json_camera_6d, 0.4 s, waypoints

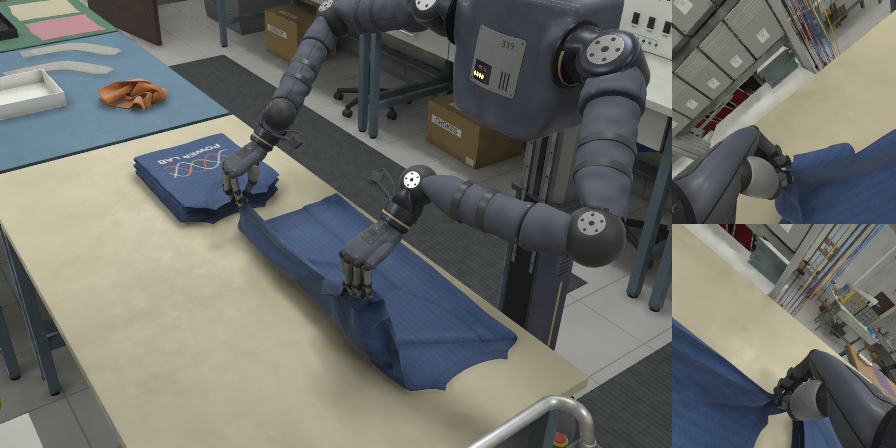R -221 -55 1736, -8 87 49, -83 22 -52, 0, tips 13 41 125, 21 52 126, 5 51 127, -12 47 121, -28 49 109. L 37 117 1356, -8 87 49, 82 -22 52, 0, tips 15 -38 125, 22 -51 126, 2 -47 124, -13 -47 122, -28 -49 109. Base. Camera 1783, 0 -84 -54
{"right": {"position": [-0.221, -0.055, 1.736], "rotation": [0.557, 0.446, -0.701, -0.827, 0.219, -0.518], "gripper": 0.000, "thumb": [0.013, 0.041, 0.125], "index": [0.021, 0.052, 0.126], "middle": [0.005, 0.051, 0.127], "ring": [-0.012, 0.047, 0.121], "little": [-0.028, 0.049, 0.109]}, "left": {"position": [0.037, 0.117, 1.356], "rotation": [-0.561, -0.445, 0.698, 0.824, -0.219, 0.523], "gripper": 0.000, "thumb": [0.015, -0.038, 0.125], "index": [0.022, -0.051, 0.126], "middle": [0.002, -0.047, 0.124], "ring": [-0.013, -0.047, 0.122], "little": [-0.028, -0.049, 0.109]}, "base": [0.000, 0.000, 0.000]}

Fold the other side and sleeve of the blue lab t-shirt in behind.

{"right": {"position": [-0.215, -0.060, 1.738], "rotation": [0.557, 0.444, -0.702, -0.827, 0.216, -0.520], "gripper": 0.000, "thumb": [0.021, 0.083, 0.099], "index": [0.019, 0.028, 0.114], "middle": [0.005, 0.036, 0.118], "ring": [-0.012, 0.047, 0.121], "little": [-0.028, 0.049, 0.109]}, "left": {"position": [0.046, 0.107, 1.357], "rotation": [-0.561, -0.448, 0.696, 0.824, -0.215, 0.525], "gripper": 0.000, "thumb": [0.021, -0.079, 0.101], "index": [0.018, -0.025, 0.113], "middle": [0.005, -0.039, 0.119], "ring": [-0.013, -0.047, 0.122], "little": [-0.028, -0.049, 0.109]}, "base": [0.000, 0.000, 0.000]}
